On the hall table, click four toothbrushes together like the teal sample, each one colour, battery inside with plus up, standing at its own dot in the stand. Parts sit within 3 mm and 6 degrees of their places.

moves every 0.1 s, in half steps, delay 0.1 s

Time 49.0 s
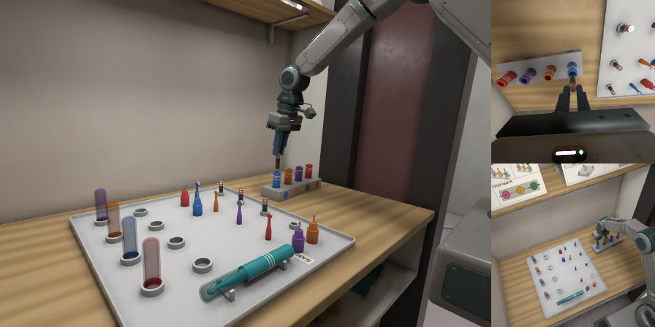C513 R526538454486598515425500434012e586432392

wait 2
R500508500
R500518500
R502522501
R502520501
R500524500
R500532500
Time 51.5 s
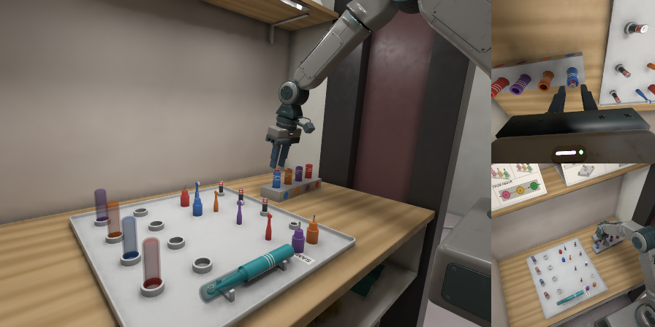C513 R526548453486598515425499434029e583436395

R484494433500488500500
R478506412500480500500
R474512401500476500500
R474516398500478500500
R476516400500476500500
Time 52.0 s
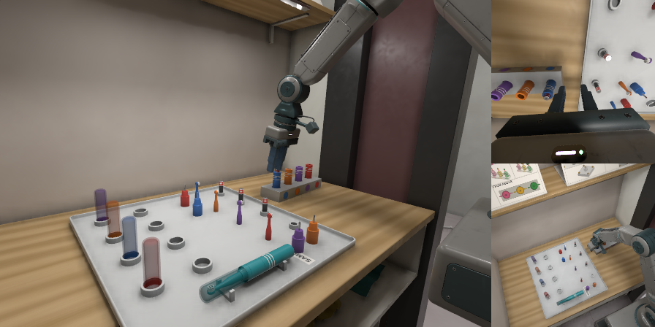C513 R520547433484598513435500424029e583431387

R476518408500476500500
R481524428500484500500
R483530446
R487530473
R494524492
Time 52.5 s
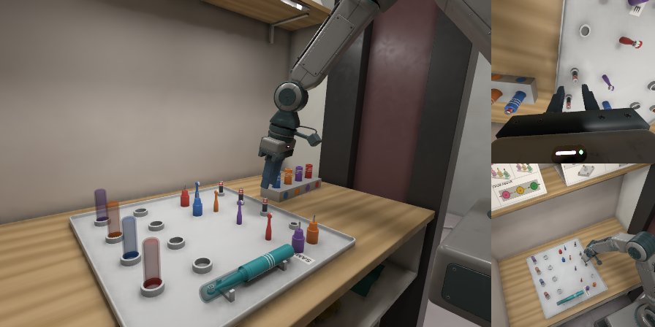C513 R515554413482598511446500416033e578430380

R499514502
hold
hold
hold
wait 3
R497514503
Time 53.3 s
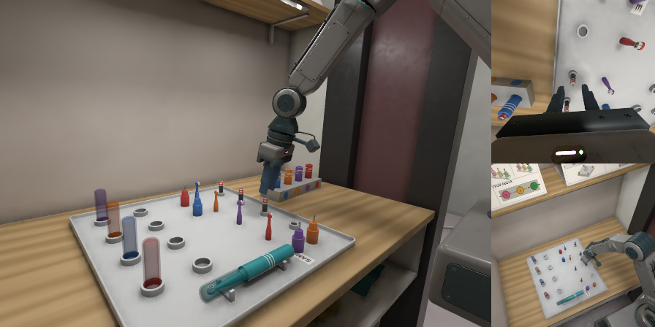C513 R514556413482598511446500416033e576431380

R495528503
R493532505
R496524502
R499512502
hold
